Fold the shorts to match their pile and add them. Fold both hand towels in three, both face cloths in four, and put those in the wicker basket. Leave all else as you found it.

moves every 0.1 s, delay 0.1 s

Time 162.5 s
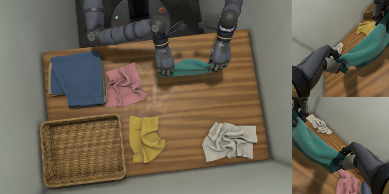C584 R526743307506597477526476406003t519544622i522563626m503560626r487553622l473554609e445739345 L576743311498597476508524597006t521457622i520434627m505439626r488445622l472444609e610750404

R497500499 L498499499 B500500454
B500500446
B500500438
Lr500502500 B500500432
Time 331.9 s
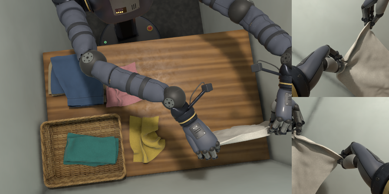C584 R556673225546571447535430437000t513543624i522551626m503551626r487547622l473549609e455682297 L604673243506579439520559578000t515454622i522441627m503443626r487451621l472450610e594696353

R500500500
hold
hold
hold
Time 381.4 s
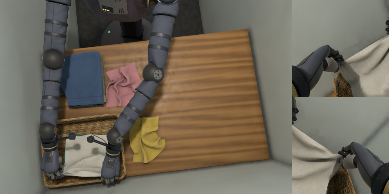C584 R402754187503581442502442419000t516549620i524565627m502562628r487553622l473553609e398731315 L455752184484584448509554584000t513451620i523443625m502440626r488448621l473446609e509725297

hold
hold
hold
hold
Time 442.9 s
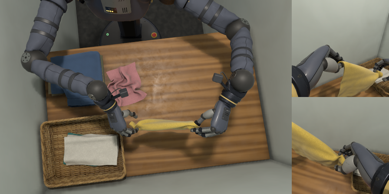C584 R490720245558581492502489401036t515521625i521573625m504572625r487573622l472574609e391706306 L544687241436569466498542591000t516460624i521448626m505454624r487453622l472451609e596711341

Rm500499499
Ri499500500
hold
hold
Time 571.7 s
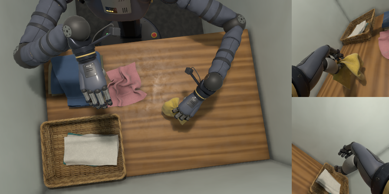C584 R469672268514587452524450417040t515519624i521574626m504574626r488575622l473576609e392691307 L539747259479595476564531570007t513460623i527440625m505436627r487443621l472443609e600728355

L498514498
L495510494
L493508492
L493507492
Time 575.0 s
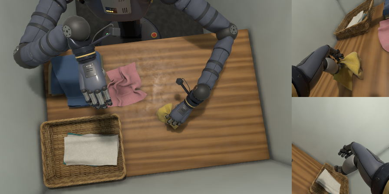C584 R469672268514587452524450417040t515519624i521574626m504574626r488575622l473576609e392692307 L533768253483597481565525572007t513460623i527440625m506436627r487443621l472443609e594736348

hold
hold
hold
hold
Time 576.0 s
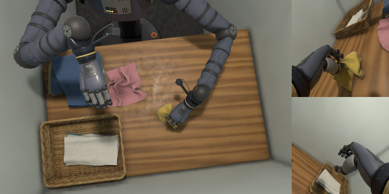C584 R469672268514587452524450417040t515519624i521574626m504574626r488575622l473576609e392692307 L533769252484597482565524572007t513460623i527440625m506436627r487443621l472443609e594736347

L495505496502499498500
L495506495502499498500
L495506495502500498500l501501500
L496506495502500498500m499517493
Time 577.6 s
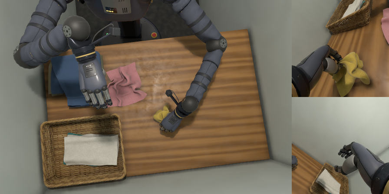C584 R469672268514587452524450417040t515519624i521574626m504574626r488575622l473576609e392691307 L526779245494600493567509574007t510461623i519440625m504438626r488444621l473445609e584740335

L496506496501500499500
L496505496501500499500
L498504497
L499502499
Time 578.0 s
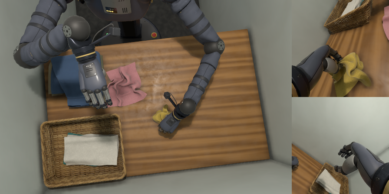C584 R469672268514587452524450417040t515519624i521574626m504574626r488575622l473576609e392691307 L525782243495600494567508574006t510461623i519440625m504438626r488444621l473445609e581741332

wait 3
Lt511459476i501524489
Lt509469485i501518493m500512495r500501499l499497500
Lt506491496i501506497m500504497r500496500l500493500
Lt505507501i500497500m499499499r500492501
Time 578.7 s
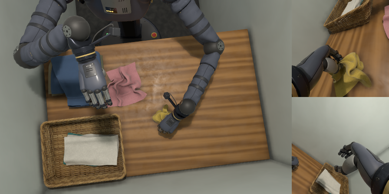C584 R469672268514587452524450417040t515519624i521574626m504574626r488575622l473576609e392692307 L524782243495600494567508574007t510461623i520440626m504438626r488444621l472444609e581741332

Lt505509501i501496500m500498499r500493501l500493500
Lt505508501r500494501l500494500
Lt504505500i501498500r500498500l500496500
L500500500t503503500
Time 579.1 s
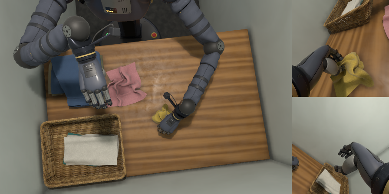C584 R469672268514587452524450417040t515519624i521574626m504574626r488575622l473576609e392692307 L524782243495600494567508574020t515471624i521436626m504436625r487435622l472435609e581741332

Lt502505500i500498500m500498500r500498500l500497500
Lt500504500r500498500l500497500
Lt499504500i499496500m500496500r500495500l500495500
Lt498501500m500497500l500496500
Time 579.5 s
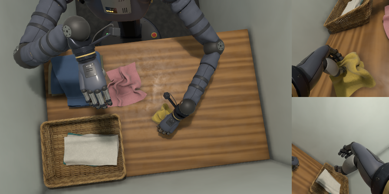C584 R469672268514587452524450417040t515519624i521574626m504574626r488575622l473576609e392692307 L524782243495600494567508574026t517475624i521434626m504434625r487433622l473432609e581742332

hold
Li500499500
Lt499502500i500497500m500497500r500497500l500497500
L500499500
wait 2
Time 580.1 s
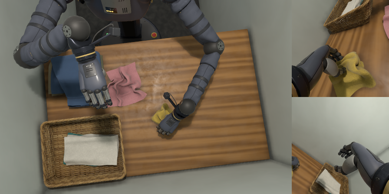C584 R469672268514587452524450417040t515519624i521574626m504574626r488575622l473576609e392692307 L524782243495600494567508574033t515477624i521429626m504429626r487428622l472427609e581741332

Lt500504500i500497500m500497500r500497500l500497500
hold
hold
hold
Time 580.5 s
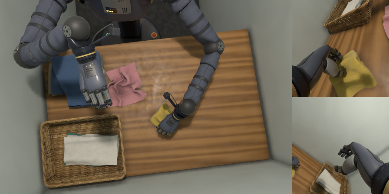C584 R469672268514587452524450417040t515519624i521574626m504574626r488575622l473576609e392692307 L524782243495600494567508574038t515480624i521426626m504426626r487425622l472424609e581741332

Lt500503500i500497500m500497500r500497500l500497500
Lt500503500
hold
hold
Lt500504500i500497500m500497500r500497500l500497500
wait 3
Lt500503500i500497500m500497500r500497500l500497500
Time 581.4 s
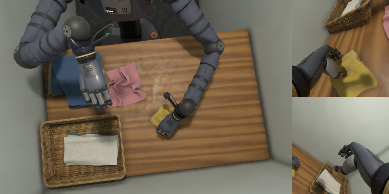C584 R469672268514587452524450417040t515519624i521574626m504574626r488575622l473576609e392692307 L524782243495600494567508574054t515487624i521419626m504419626r487418622l472416609e581741332

hold
L500499500
hold
Lt500502500i500498500m500498500r500498500l500498500
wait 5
L500499500
L500496501
L501491502
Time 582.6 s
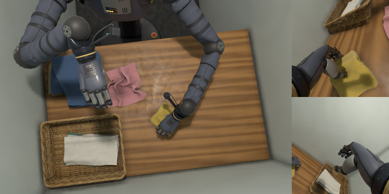C584 R469672268514587452524450417040t515519624i521574626m504574626r488575622l473576609e392692307 L524781243495600494567508574059t514490624i521416626m504416626r487415622l472413609e581741332

L502486503499500501500
L504483505498500502500
L506482507498500502500
L508483509498500502500
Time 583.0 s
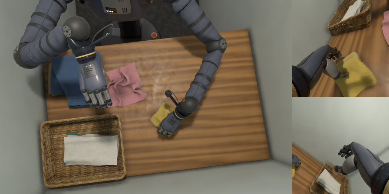C584 R469672268514587452524450417040t515519624i521574626m504574626r488575622l473576609e392692307 L526775244493599492567510574059t514490624i521416626m504416626r487415622l472413609e583740333

L510484511498500502500
L513484512498499502500
L518486515498499502500e518489519
L523488517498499502500e520487523
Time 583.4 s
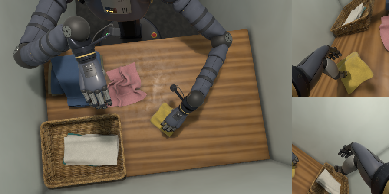C584 R469672268514587452524450417040t515519624i521574626m504574626r488575622l473576609e392692307 L530768249491599489566515574059t514490624i521416626m504416626r487415622l472413609e588737339

L526490518499498502500
L527491518499498501500
L527492518499499501500
L527493518
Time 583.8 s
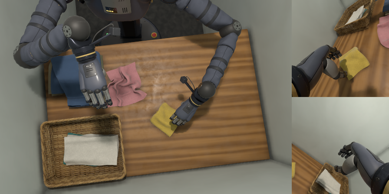C584 R469672268514587452524450417040t515519624i521574626m504574626r488575622l473576609e392691307 L542764257489598486563518575059t514490624i521416626m504416626r487415622l472413609e597732349

L528494518499499501500
L528494518
L528494518499499501500
L526495518
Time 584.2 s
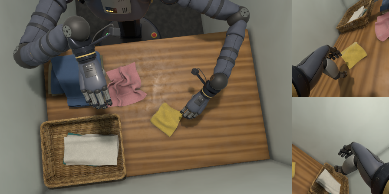C584 R469672268514587452524450417040t515519624i521574626m504574626r488575622l473576609e392691307 L554761264488598485562520576059t514490624i521416626m504416626r487415622l472413609e603725361

L521496515
L515497510
L508498505500500501500
hold
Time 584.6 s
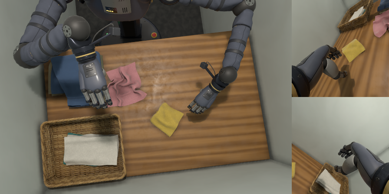C584 R469672268514587452524450417040t515519624i521574626m504574626r488575622l473576609e392691307 L562759270487598484562521576059t514490624i521416626m504416626r487415622l472413609e607717370

hold
hold
L494504497500499500500t501496500i500504500m500505500r500505500l500505500
L487508492499499501500
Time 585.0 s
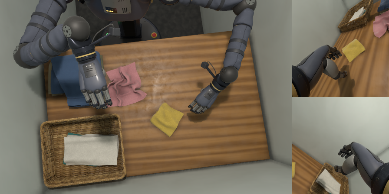C584 R469672268514587452524450417040t515519624i521574626m504574626r488575622l473576609e392691307 L562760270487598484562521576059t514490624i521416626m504416626r487415622l472413609e607717371

L478512487498499501500i500504500
L473515484497498502500t501489499i500505499m500502499
L470517483496498502500t500499500i500501500
L470517483496498502500
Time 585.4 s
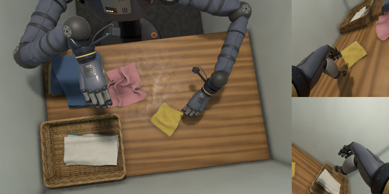C584 R469672268514587452524450417040t515519624i521574626m504574626r488575622l473576609e392691307 L552765264485597480559525577046t516482624i521422625m504421625r487420622l472418609e605723365

L470517483496498503500m500499500
L471518484496497503500
L474521486495496504500
L479523488494496504500
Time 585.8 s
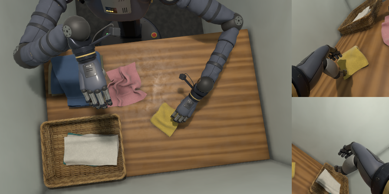C584 R469672268514587452524450417040t515519624i521574626m504574626r488575622l473576609e392691307 L539773256481595474555532577050t515485624i521421626m504421625r487420622l472418609e600733358

L488520493495498503500e494511497
L496515498
L500512500
L500513501
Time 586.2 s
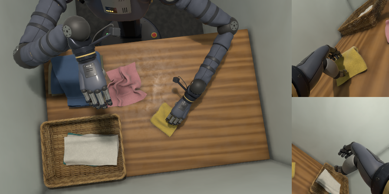C584 R469672268514587452524450417040t515519624i521574626m504574626r488575622l473576609e392691307 L535781254479593469552538577050t515486624i521421626m504420625r487420622l472418609e597739356

L500511501
L500508500
hold
hold
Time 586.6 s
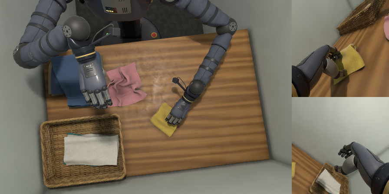C584 R469672268514587452524450417040t515519624i521574626m504574626r488575622l473576609e392691307 L535785254479593469552538577050t515486624i521421626m504420625r487420622l472418609e596740356

hold
hold
L500502500
L500503500
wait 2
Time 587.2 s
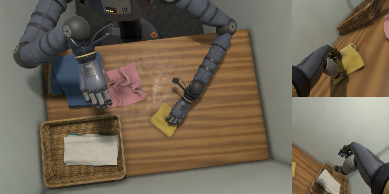C584 R469672268514587452524450417040t515519624i521574626m504574626r488575622l473576609e392691307 L535785254479593469552538577050t515485624i521421626m504420625r487420622l472418609e596741356

L500502500
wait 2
L508501512
L516501524
L521501530t500503501
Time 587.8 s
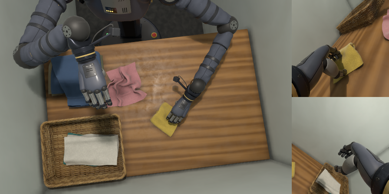C584 R469672268514587452524450417040t515519624i521574626m504574626r488575622l473576609e392691307 L537786257479593469552538577049t515484624i521421626m504420625r487420622l472418609e597740358

L519501529
L512501518
Lt499504500
Lt499505500
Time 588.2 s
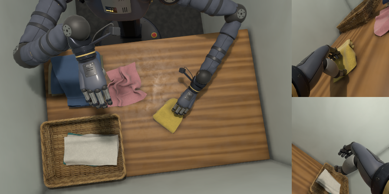C584 R469672268514587452524450417040t515519624i521574626m504574626r488575622l473576609e392691307 L543785266479592468552538577048t515484625i521421626m504420625r487420622l472418609e603731367

hold
L500501500501500500500t500509500i500496500m500497501r500496500l500496500
L500502500502500499500t500511500i500495500m500495501r500495500l501496500
L499503499504500497500t500512499m500496500l501496500
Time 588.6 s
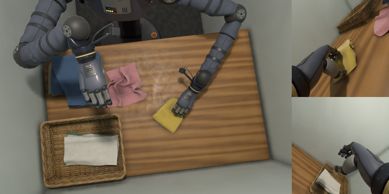C584 R469672268514587452524450417040t515519624i521574626m504574626r488575622l473576609e392691307 L543785266479593469552537577052t515486625i521419626m504419625r487418622l472416609e603731367

L498504498507500495500t500511499
L498505497509500494500t500511499l500499500
L499505497510500494500
L499505497510500493500t501508500
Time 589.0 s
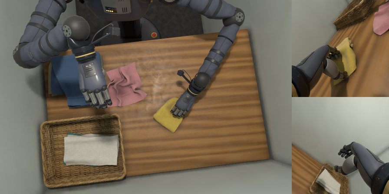C584 R469672268514587452524450417040t515519624i521574626m504574626r488575622l473576609e392691307 L543786265486597479554525580061t514492624i521416626m504416625r487415622l473413609e602733363

L498505497510500493500t501503500r500502500l500503500
L498505497509500494500t501492501i500504500m500502500r500506500l500506500
L498504498507500495500t501484500i500507500m500504500
L499503499506500496500t501482499i500508499m500504500r500505500l500504500
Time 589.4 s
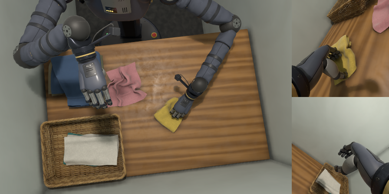C584 R469672268514587452524450417040t515519624i521574626m504574626r488575622l473576609e392691307 L542787264495600492556509582058t515491624i521418626m504417625r487418622l473417609e599735357

L499504500t500489499m500504500r500505500l500504500
Li500506499m500506500r500508500l500507500
Lt500501500i500504500m500506500r500508500l500507500
Lt500502500r500507500l500505500
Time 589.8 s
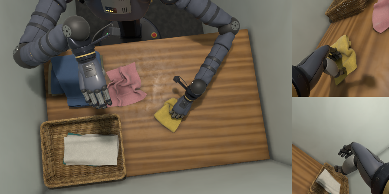C584 R469672268514587452524450417040t515519624i521574626m504574626r488575622l473576609e392691307 L542787264497600495556505583038t516477624i521425625m504422625r487424622l473424609e597736354

Lm500504500r500505500l500504500
Lt500502500r500504500
hold
Lt500504501i500498501m500499501r500498500l500497500
Lt500505501i500496501m500497501r500494500l500493500
Lt500506500i500495500m500495500r500491499l500490500
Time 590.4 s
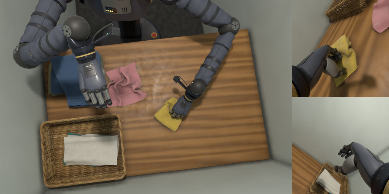C584 R469672268514587452524450417040t515519624i521574626m504574626r488575622l473576609e392691307 L542787264497600495556505583040t515481624i521426625m504425625r487429622l473427609e597736354

Lt500502500i500498500m500498500r500494500l500495500
Li501498500r500496500
Lt500498500r500503500l500504500
L500503500500500500500t501483498i500508499m500503500r500506500l500506500
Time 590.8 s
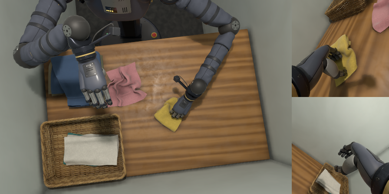C584 R469672268514587452524450417040t515519624i521574626m504574626r488575622l473576609e392691307 L542788264497600496556505583046t515484624i521424625m504423625r487422622l473421610e597736354

Lt502468492i500516497m500507499
Lt504456483i499524494m500512497r500504500
Lt504465483i499522493m501514496r500505500l500505500
Lt502482492i499513496m501512498r500507500l500507500
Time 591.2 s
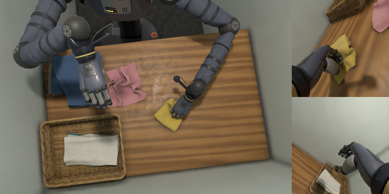C584 R469672268514587452524450417040t515519624i521574626m504574626r488575622l473576609e392691307 L542788264497600495556506583000t517451616i521439623m504431623r487428622l472426610e597736355

L500501501500500500500t501495499i500511497m500506500r500508500l500508500
Lt498527510i501493503m499495504r500502500l500501500
L501500500499500501500t498525510i501496503m499496504r500502500l500501500
hold
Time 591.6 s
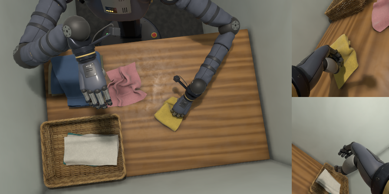C584 R469672268514587452524450417040t515519624i521574626m504574626r488575622l473576609e392691307 L542788264497600495556506583003t516456619i521439624m504437624r487434622l472433610e597736355

Lt499505503i500501501m500502501r500504500l500503500
Lt501492499i500503499m500502499r500506500l500506500
L500501500499500501500t502477492i500511496m500506497r500506500l500506500
Lt505464482i499519492m501510495r500505500l500505500
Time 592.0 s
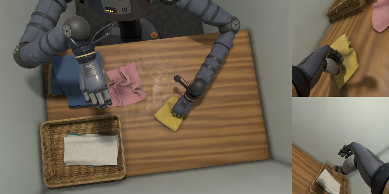C584 R469672268514587452524450417040t515519624i521574626m504574626r488575622l473576609e392691307 L542788264496600494556507583011t515464624i521439625m504437625r487439622l472437610e598736355

Lt505465479i499520492m501511496
Lt505474484
Lt505478486i499518492r500501500l500501500
Lt500512507i499500502m499499503r500505500l500506500
